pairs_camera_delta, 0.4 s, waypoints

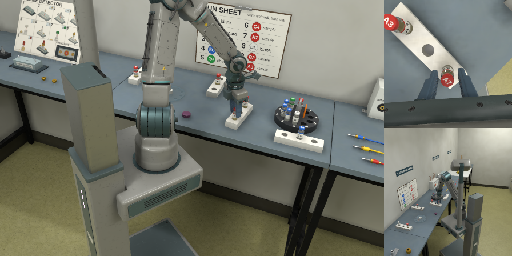R 175 -65 1394, 8 78 61, 40 54 -74, 35. Base. Camera 1651, 5 -82 -57

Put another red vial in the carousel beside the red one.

position x=+0 y=-3 z=-2 rotation rx=+0.0 ry=-0.3 rz=-0.2 grip=-35 | base forward=+0 left=+0 turn_left=+0.0
